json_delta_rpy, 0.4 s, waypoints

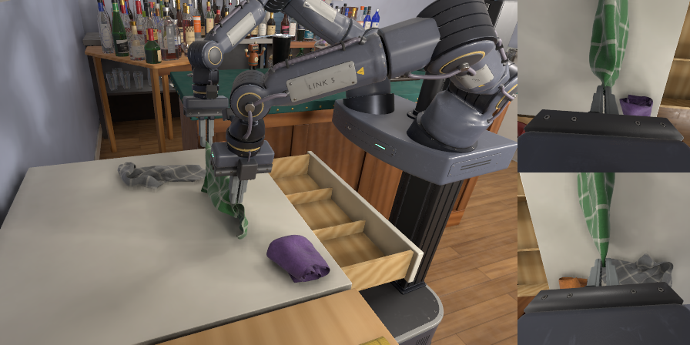R 613 -135 919, 7 15 -99, 100 -3 6, 7. L 630 141 918, 5 -16 -99, -99 8 -6, 3. Base. Camera 837 680 1301, -37 -79 -49, -91 41 4

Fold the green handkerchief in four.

{"right": {"position": {"x": 5.9, "y": 1.9, "z": 37.8}, "rotation": {"roll": 0.0, "pitch": -1.1, "yaw": 1.2}, "grip": 0.04}, "left": {"position": {"x": -10.5, "y": 3.7, "z": 39.1}, "rotation": {"roll": -0.1, "pitch": -1.2, "yaw": 5.2}, "grip": 0.01}, "base": {"forward": -0.1, "left": 0.0, "turn_left": 0.0}}
